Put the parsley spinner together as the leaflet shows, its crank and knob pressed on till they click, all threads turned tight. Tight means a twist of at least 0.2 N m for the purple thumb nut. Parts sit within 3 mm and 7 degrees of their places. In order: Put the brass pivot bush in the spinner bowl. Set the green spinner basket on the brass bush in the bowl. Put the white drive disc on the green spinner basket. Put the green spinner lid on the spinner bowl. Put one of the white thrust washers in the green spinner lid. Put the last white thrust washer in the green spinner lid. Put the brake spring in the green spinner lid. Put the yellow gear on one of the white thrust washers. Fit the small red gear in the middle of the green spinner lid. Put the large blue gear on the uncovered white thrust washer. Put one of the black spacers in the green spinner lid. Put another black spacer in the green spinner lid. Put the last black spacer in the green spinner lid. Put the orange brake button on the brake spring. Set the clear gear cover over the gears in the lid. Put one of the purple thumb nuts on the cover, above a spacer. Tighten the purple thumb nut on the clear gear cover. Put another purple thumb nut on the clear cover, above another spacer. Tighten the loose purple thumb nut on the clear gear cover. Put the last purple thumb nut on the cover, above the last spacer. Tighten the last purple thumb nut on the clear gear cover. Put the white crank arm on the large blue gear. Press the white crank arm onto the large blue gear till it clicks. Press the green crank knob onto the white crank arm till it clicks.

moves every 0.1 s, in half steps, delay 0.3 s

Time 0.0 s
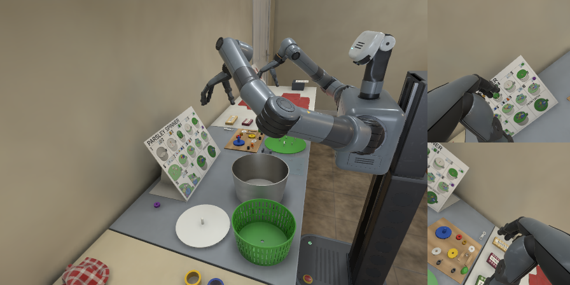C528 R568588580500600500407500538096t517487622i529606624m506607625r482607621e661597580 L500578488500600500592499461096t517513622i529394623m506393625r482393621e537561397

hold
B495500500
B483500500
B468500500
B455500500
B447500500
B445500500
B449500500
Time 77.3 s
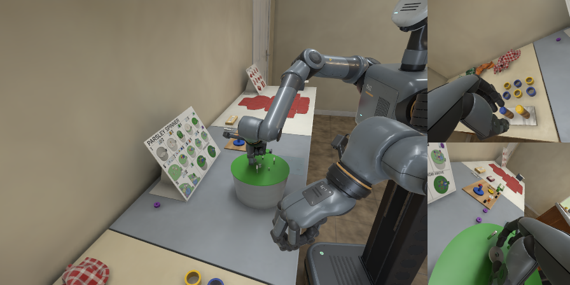C528 R530629449499600500543501590014t517524608i526566609m506545565r487542558e584544476 L532594326501600501599499512023t516473624i525433625m506433625r487460566e643544318

hold
hold
R500504500
R500510500e501504492
R500512500
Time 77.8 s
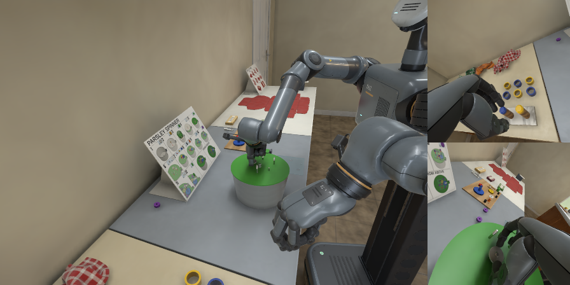C528 R530630449499600500543500590014t517524608i526566609m506545565r487542558e584545475 L532594326501600501599499512023t516473624i525433625m506433625r487460566e643544318

R500510500t501502499i500496499
Rt500501500i500499500
Rt500499500i500501500
Rt500498500i500502500
Rt500497500i500503500
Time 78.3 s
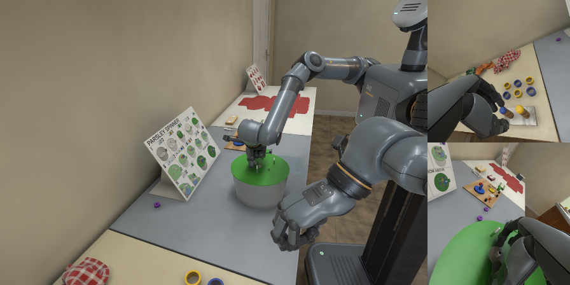C528 R530633449499600500543500590014t517524608i526566609m506545565r487542558e584546474 L532594326501600501599499512023t516473624i525433625m506433625r487460566e643544318

R500500500t500496500i500506500m500499504r500499503
Rt500498499m500499506r500499505
Rm500499507r500499506
Rm500500505r500499505
Rm500500503
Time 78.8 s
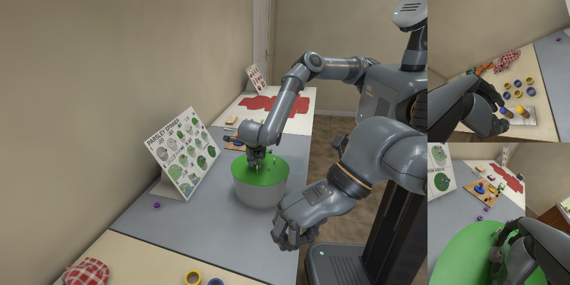C528 R530633449499600500543500590019t517521608i526569610m506545566r487542559e584546474 L532594326501600501599499512023t516473624i525433625m506433625r487460566e643544318

Rr500500502
Rm500500501r500500501
hold
R502496501t500497500i500502499
R502478501i500503499
R501456503i500502500
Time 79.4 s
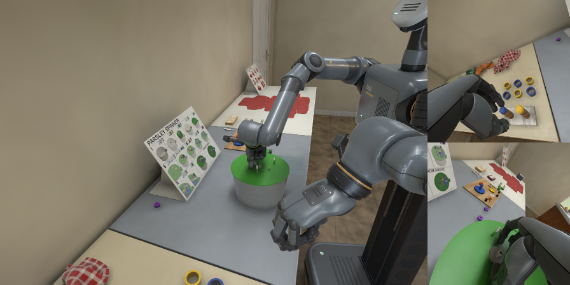C528 R530633449499600500543500590021t517520607i526572610m506544574r487540566e584546474 L532594326501600501599499512023t516473624i525433625m506433625r487460566e643544318

R502446516498496499500t500497500i500504500
R505446533498492499500t501500500i500501500
R509462563496484498500e511434555
R514482592495478496500t500501500i500499500e513436575
R516508603496476494500i500499500e513452580
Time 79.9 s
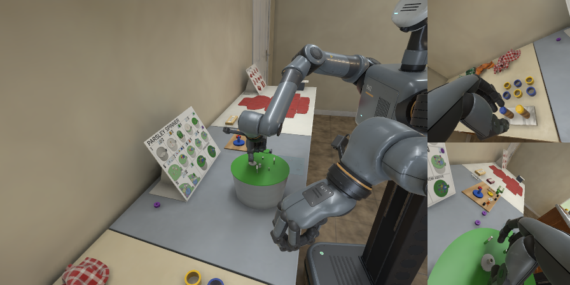C528 R530624451499600500541501591027t517517607i527576609m506544575r487540567e584540477 L532594326501600501599499512023t516473624i525433625m506433625r487460566e643544318

R518528604496476494500e513470575
R515538600495476496500e513480571
R515540600495474496500
R516538599498474495500
R518540599498476495500
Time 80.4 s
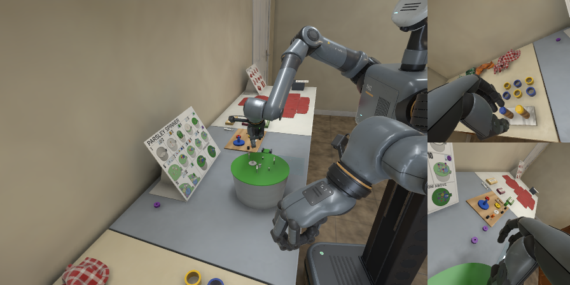C528 R534623473503600496524503597025t517518607i527575609m506544575r487540567e588526496 L532594326501600501599499512023t516473624i525433625m506433625r487460566e643544318

R517540601498476495500
R515538600498474495500e521514581
R516538599498474495500e528532602
R515540600498476495500e535546609
R515540600498476495500e542554604
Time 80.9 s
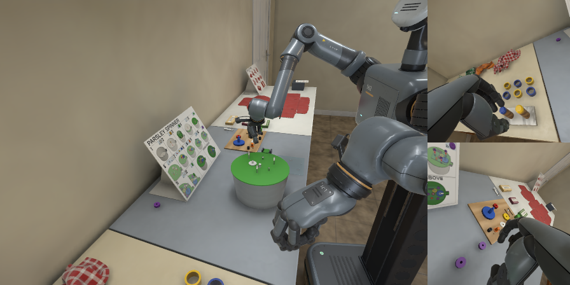C528 R540635503510599494497506600025t517518607i527575609m506544575r487540567e592525515 L532594326501600501599499512023t516473624i525433625m506433625r487460566e643544318

R517540601498476495500e551556597
R515538600497476497500e559558589
R516538599498476495500e560556577
R514536592500478496500e557550560
R512532582500480496500e547536542
